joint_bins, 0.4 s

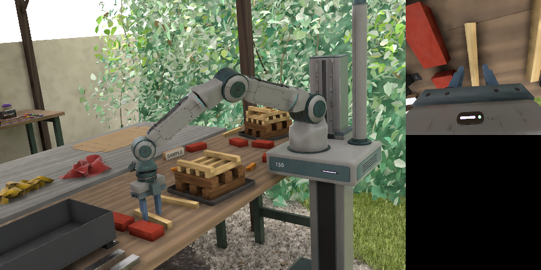R joints 16 64 -16 62 18 57 62, 666 -269 28, 0 0 -100, -100 10 0, 44. Torso joints 548. Base. Camera 1495 692 585, -74 -63 -24, -63 77 -9

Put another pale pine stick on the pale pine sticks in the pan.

128 131 128 127 128 126 128 102 128 128 128 128
